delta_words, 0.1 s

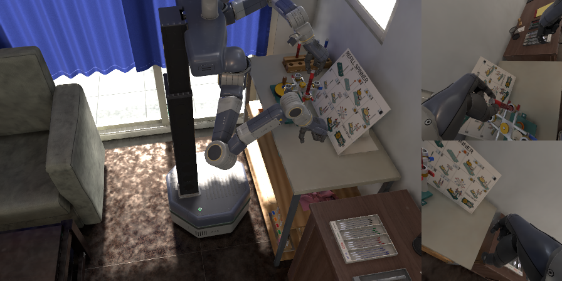R 363 1027 903, 0 100 0, 99 0 17, 33, tips 15 14 124, 15 79 125, 7 44 74, -10 40 66, -22 40 60. L 409 942 1193, 0 100 0, -86 0 52, 5, tips 14 -31 124, 17 -57 126, 7 -45 63, -10 -43 56, -22 -42 51. Base. Camera 2069, -1 75 66, 100 2 0

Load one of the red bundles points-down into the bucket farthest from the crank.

R right 0t500500500i500499500m500500500r500500499l500500500 L down 12 close 5t502490498i501510497m500501501r500501500l500500500 B500500500
